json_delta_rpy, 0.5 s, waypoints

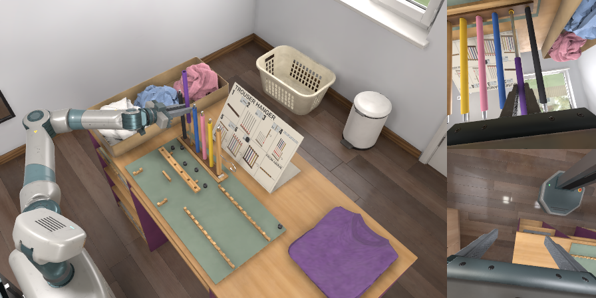R 332 -505 312, 0 0 -100, 0 100 0, 128. L 741 453 275, 94 0 -35, 0 100 0, 17. Base. Camera 143 -552 1442, 39 49 -78, 79 -62 0

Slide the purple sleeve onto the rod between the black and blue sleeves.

{"right": {"position": {"x": -0.1, "y": -0.2, "z": 0.2}}, "left": {"position": {"x": -0.7, "y": -0.4, "z": -124.4}, "rotation": {"roll": 0.0, "pitch": 0.2, "yaw": -0.1}, "grip": 0.11}, "base": {"forward": 0.1, "left": 0.0, "turn_left": 0.0}}
